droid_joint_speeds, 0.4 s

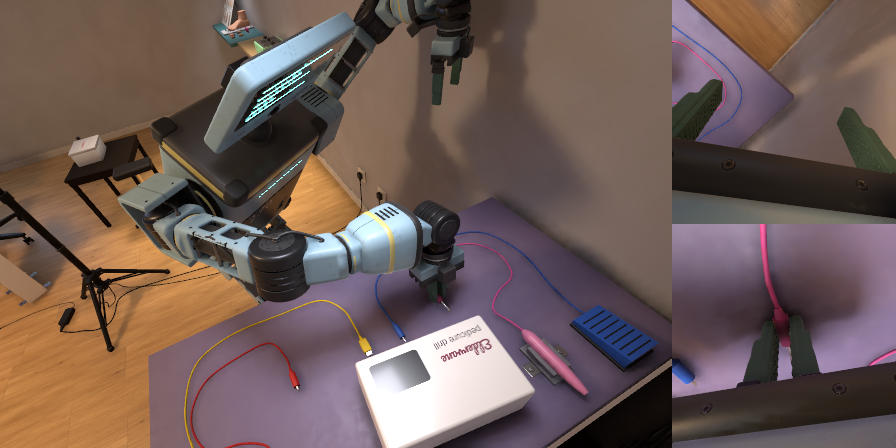R joints 132 4 -105 67 -87 81 -86, 617 -15 15, 14 -9 -98, 52 86 -1, 12. L joints 7 137 52 85 130 -105 32, 477 328 338, 0 0 -100, 0 100 0, 110. Torso joints 294. Base. Camera 728 -449 681, -47 54 -69, 82 55 -13

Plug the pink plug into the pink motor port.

[0.09, 0.04, 0.05, 0.00, 0.06, 0.09, -0.04, 1.00, 0.00, 0.00, 0.00, 0.00, 0.00, 0.00, 0.00, 0.00, 0.000, 0.000, 0.000, 0.000]
